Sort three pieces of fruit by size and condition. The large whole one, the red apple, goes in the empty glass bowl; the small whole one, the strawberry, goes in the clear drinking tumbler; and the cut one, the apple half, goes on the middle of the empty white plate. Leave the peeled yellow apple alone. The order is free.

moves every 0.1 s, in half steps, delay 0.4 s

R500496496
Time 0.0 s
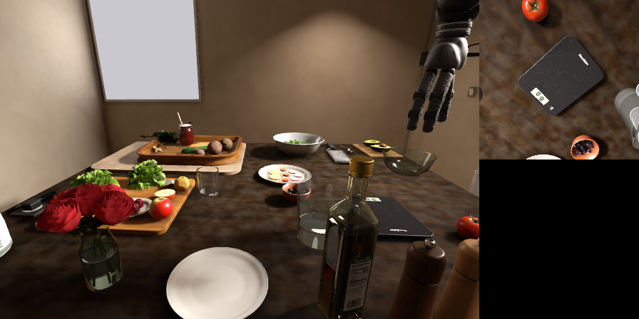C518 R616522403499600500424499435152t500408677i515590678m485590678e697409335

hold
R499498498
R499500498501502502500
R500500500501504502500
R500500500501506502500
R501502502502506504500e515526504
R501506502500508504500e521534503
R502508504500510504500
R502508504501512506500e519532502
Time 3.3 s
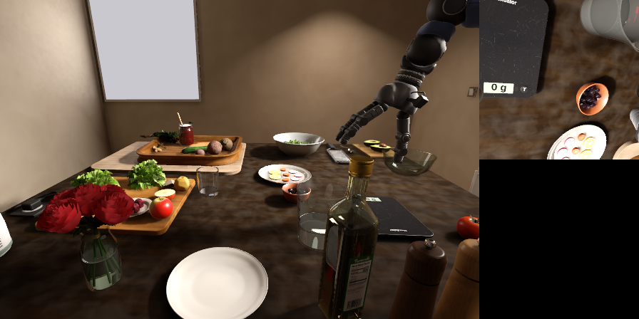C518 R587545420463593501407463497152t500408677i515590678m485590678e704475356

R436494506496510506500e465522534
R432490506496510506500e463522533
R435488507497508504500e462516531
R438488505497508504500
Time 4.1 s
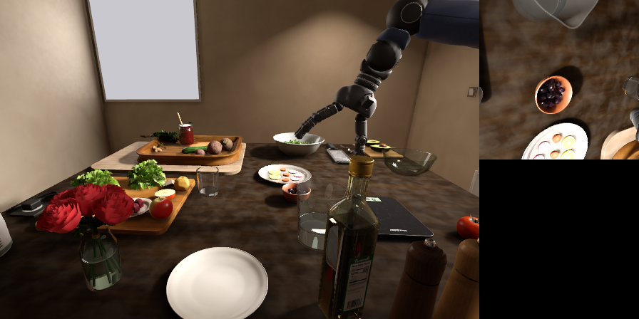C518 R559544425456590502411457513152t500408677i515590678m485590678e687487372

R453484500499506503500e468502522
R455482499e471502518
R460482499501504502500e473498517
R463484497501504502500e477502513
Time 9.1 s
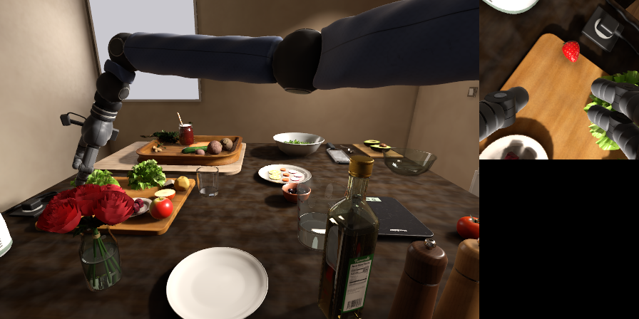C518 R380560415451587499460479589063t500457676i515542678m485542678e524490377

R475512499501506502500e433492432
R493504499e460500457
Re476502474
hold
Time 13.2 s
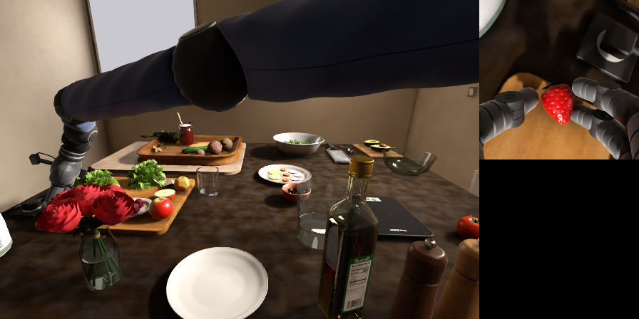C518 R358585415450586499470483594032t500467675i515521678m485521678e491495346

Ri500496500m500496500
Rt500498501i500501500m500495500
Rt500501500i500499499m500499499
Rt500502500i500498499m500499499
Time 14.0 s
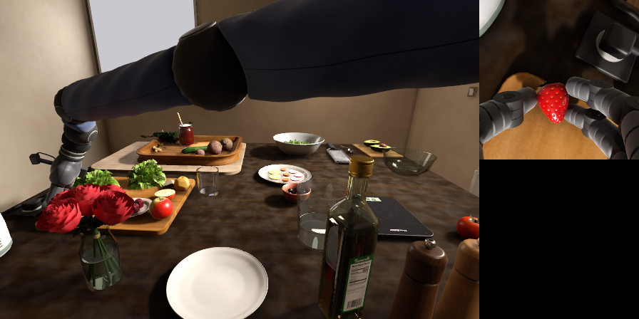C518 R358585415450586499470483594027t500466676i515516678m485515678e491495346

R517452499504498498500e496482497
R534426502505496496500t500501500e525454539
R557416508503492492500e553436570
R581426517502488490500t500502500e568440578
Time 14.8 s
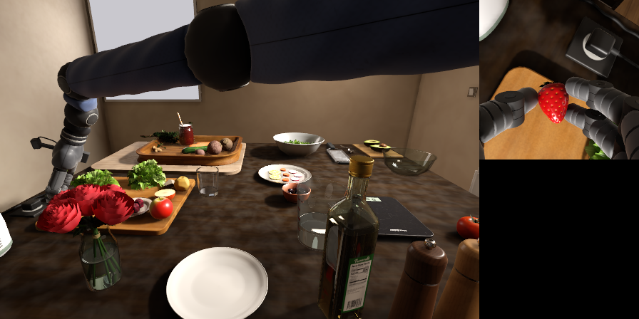C518 R365570419453588500465481592026t500467676i515515678m485515678e503482361

R603480531503480483500i500497499m500497499
R603482531503480483500e525470515
R604486533503480483500i500496499e524466513
R604486533505480482500e519464508
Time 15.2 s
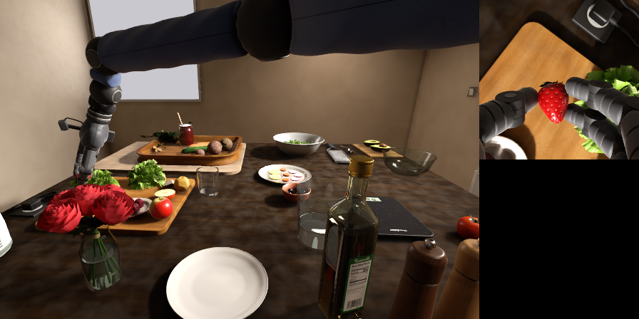C518 R386562426461592498453481586025t500467677i515515678m485515678e518473373

R604490533505482482500e519472508
R601490532505482482500e516476506
R603490535505482482500
R601492532505482482500
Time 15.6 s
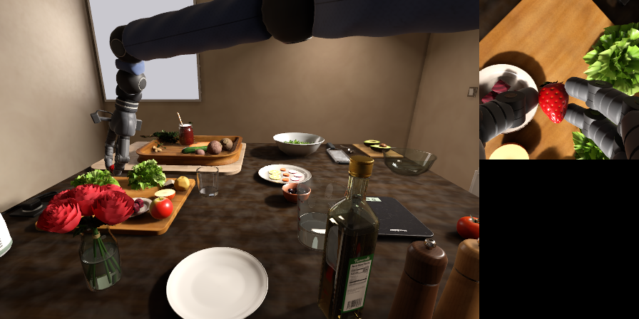C518 R411559435473596497438485577025t500468676i515515678m485515678e529464380

R602492534503482483500
R601494532503482483500
R599494533504484485500
R601496532505486487500e532484511
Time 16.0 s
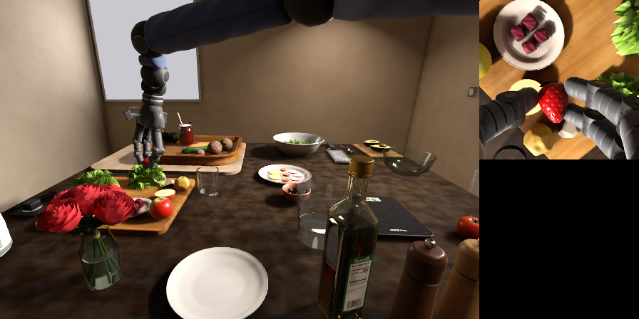C518 R430557442483598498428489569024t500468676i515515678m485515678e538457384

R596500530503488488500i500498499m500498499e531486510
R583500525502490490500
R560508518503492492500
R538510511502494495500t500503499m500499500
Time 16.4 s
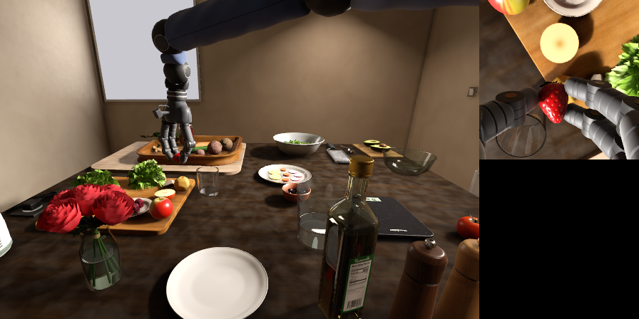C518 R451557450493600500419495559024t500468676i515515678m485515678e548452388

R519508502
R508502498
hold
hold
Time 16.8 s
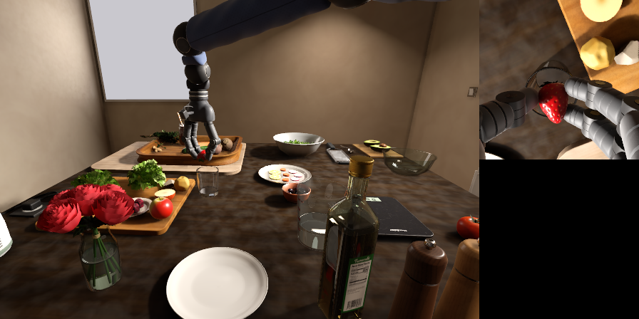C518 R467558456499600501415498553024t500468676i515515678m485515678e555450390

R500512500499500498500
R499526503
R498534501
R499532498500500500500
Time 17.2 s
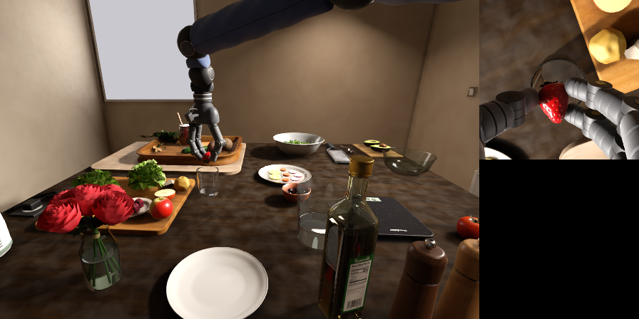C518 R469559456499600501415499552025t500468676i515515678m485515678e556450390

R501522497
R502512495
R502504495
hold
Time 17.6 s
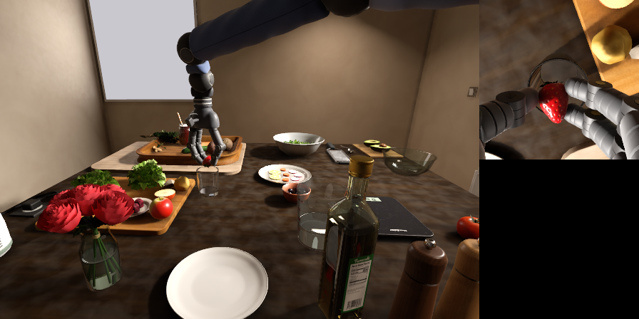C518 R469565457500600500415500552025t500468676i515515678m485515678e553455390

hold
Rt500502500i500498500
Rt500501500i500499500m500499500
Rt500499500i500501500m500501500
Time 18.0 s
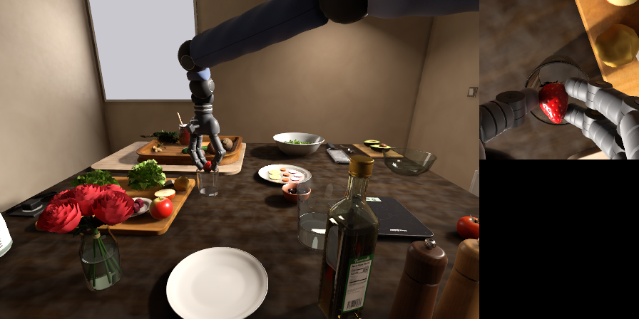C518 R469568457500600500415500552025t500468676i515515678m485515678e554457391

Rt500498500i500502500m500502500
Rt500496500i500504500m500504500
Ri500509500m500509500
Rt500499500i500512500m500512500
Rt500503500
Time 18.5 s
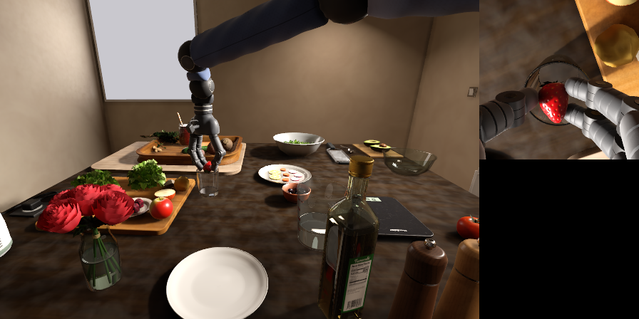C518 R469568457500600500415500552026t500467676i515516678m485516678e554457391

Rt500505500
Rt500505500
hold
hold
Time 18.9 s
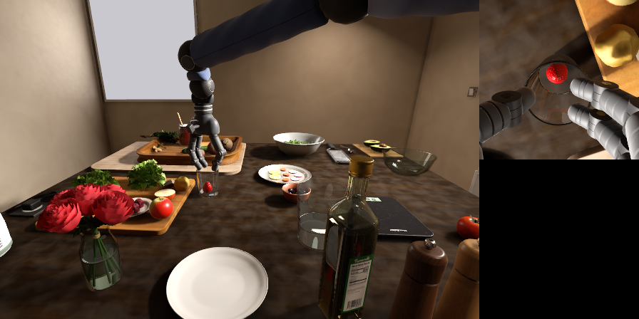C518 R469568457500600500415500552038t500464676i515525678m485525678e554457391

hold
R498478496t500492500i500511500m500509500
R495460494t500483501i500522500m500517500
R470448479t500477501i500525500m500523500e458482482
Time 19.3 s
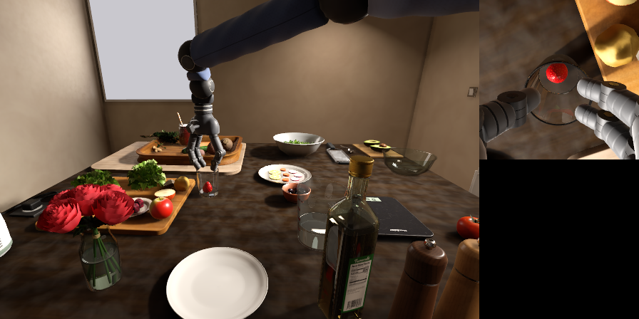C518 R469568457500600500415500552036t500470676i515528678m485529678e554456391

R446454461499498498500t500482500i500517500
R423470450
R416492444500498500500
R413506442498496501500
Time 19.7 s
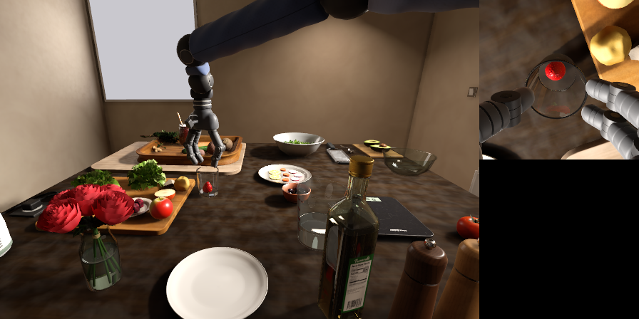C518 R464561455500600500415500552074t500451677i515549678m485546679e552453389

R420510447m500501500e420524462
R431516453500498500500
R446518461
R468520473501498502500
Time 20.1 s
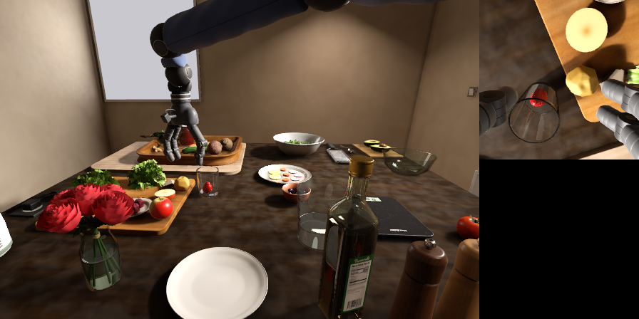C518 R449559445500600500414500550086t500445677i515553678m485553678e538453383

R484518485
R497508493
hold
hold
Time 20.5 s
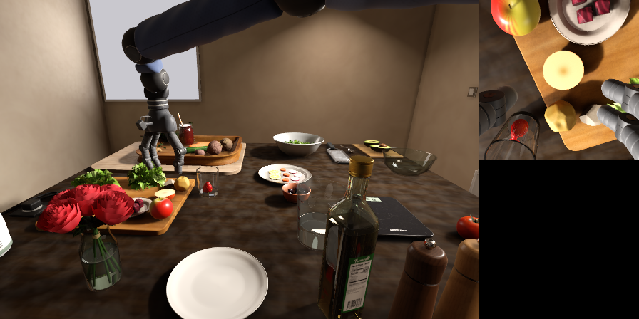C518 R437564438501600500413501549086t500445677i515553678m485553678e528457378

R503498496
hold
hold
R503498496
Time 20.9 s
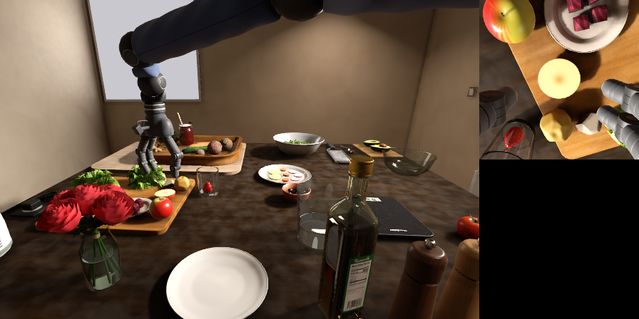C518 R436565437500600500413500549086t500445677i515553678m485553678e527457378

hold
R503498496
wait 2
R502518495
R502540495
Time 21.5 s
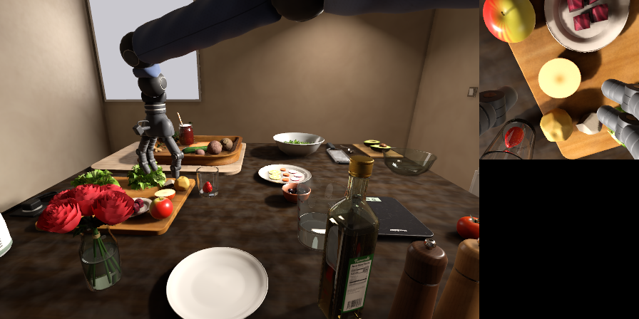C518 R436565437500600500413500549086t500445677i515553678m485553678e528458378

R503558496
R501562497
R500560496
R500546496
R502530495
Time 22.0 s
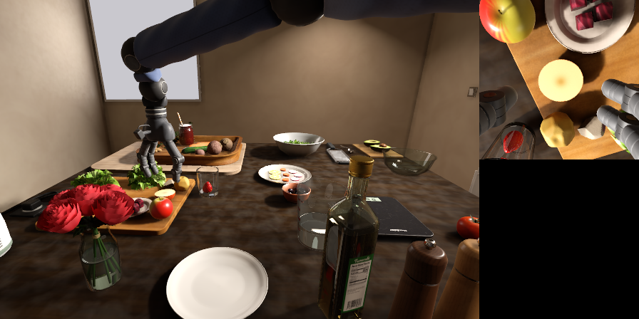C518 R436571437500600500413500549086t500445677i515553678m485553678e527463379

R502518495
hold
hold
hold
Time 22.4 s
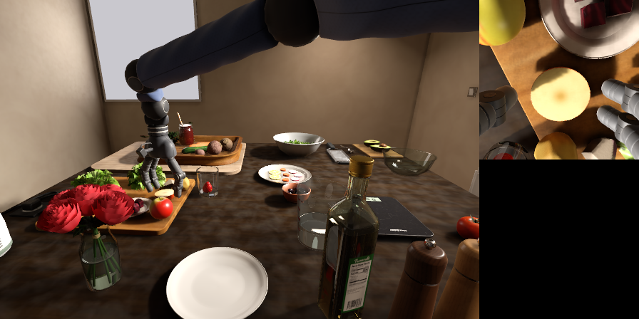C518 R436584437500600499413500549086t500445677i515553678m485553678e526470379

R500498496
Rt500504500i500496500m500496500
Rt500505500i500495500m500495500
Rt500505500
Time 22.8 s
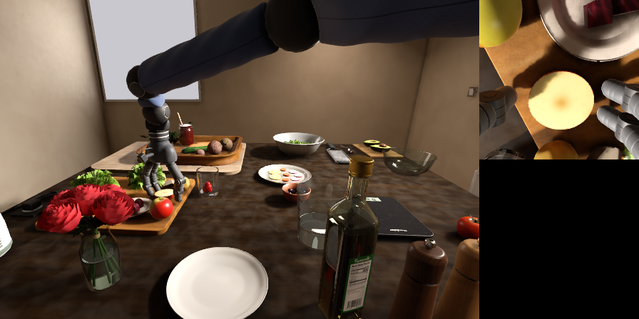C518 R436586437500600500413500549086t500445677i515553678m485553678e527471379

Rt500505500i500495500m500495500
Rt500505500i500495500m500495500
Rt500505500i500495500m500495500
Rt500505500i500495500m500495500
Rt500505500i500495500m500495500
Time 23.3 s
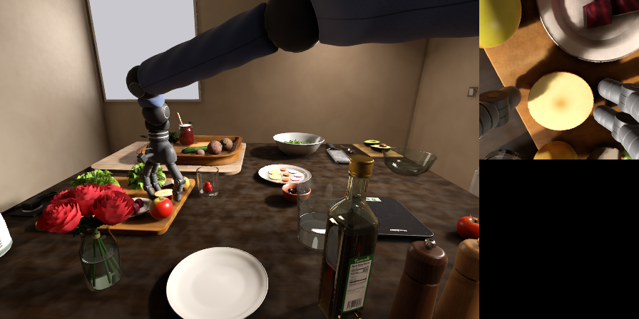C518 R436586437500600500413500549076t500450677i515549678m485548678e526471379

Rt500505500i500495500m500495500
Rt500505500i500495500m500495500
Rt500505500i500495500m500494500
Rt500501500i500494500m500499500
